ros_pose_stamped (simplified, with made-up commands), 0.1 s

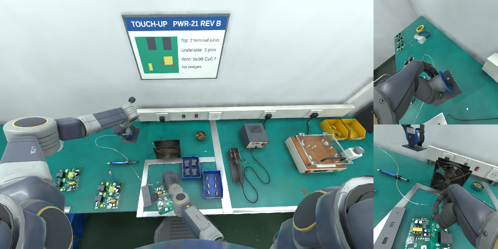R 326 117 71, 13 42 -90, 99 -1 14, 0, tips 17 41 108, 19 50 108, 7 45 64, -10 42 58, -22 41 52. L 576 318 204, 14 -12 -98, -11 -99 10, 41, tips 14 -17 124, 23 -74 126, 6 -74 125, -10 -43 56, -22 -42 51. Base. Head -2 54. Camera 108 0 900, 58 -2 -81, -4 -100 0
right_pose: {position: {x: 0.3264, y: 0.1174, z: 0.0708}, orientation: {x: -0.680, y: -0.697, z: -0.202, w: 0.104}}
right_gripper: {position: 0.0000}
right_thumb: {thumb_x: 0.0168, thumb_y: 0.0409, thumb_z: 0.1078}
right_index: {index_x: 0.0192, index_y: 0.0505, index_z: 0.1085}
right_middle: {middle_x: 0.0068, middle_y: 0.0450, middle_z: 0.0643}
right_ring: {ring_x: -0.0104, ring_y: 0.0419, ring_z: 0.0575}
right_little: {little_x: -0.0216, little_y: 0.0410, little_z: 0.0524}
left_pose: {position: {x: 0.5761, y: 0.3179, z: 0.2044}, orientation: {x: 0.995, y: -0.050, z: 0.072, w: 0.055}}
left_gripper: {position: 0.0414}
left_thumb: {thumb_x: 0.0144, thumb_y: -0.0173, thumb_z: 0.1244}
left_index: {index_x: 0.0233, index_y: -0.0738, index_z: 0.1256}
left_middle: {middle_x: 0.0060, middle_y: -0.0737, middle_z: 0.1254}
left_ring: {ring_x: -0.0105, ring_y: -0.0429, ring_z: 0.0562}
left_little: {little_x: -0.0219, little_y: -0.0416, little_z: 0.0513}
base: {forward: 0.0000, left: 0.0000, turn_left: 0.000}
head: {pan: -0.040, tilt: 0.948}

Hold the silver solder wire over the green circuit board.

right_pose: {position: {x: 0.3258, y: 0.1172, z: 0.0711}, orientation: {x: -0.680, y: -0.697, z: -0.202, w: 0.104}}
right_thumb: {thumb_x: 0.0178, thumb_y: 0.0470, thumb_z: 0.1045}
right_index: {index_x: 0.0203, index_y: 0.0444, index_z: 0.1048}
right_middle: {middle_x: 0.0067, middle_y: 0.0445, middle_z: 0.0647}
right_ring: {ring_x: -0.0106, ring_y: 0.0420, ring_z: 0.0572}
right_little: {little_x: -0.0207, little_y: 0.0401, little_z: 0.0533}
left_pose: {position: {x: 0.5730, y: 0.3170, z: 0.1823}, orientation: {x: 0.995, y: -0.054, z: 0.067, w: 0.055}}
left_gripper: {position: 0.0267}
left_thumb: {thumb_x: 0.0197, thumb_y: -0.0594, thumb_z: 0.1093}
left_index: {index_x: 0.0207, index_y: -0.0509, index_z: 0.1193}
left_middle: {middle_x: 0.0053, middle_y: -0.0517, middle_z: 0.1169}
left_ring: {ring_x: -0.0107, ring_y: -0.0431, ring_z: 0.0560}
left_little: {little_x: -0.0211, little_y: -0.0407, little_z: 0.0519}
base: {forward: 0.0001, left: 0.0000, turn_left: 0.000}
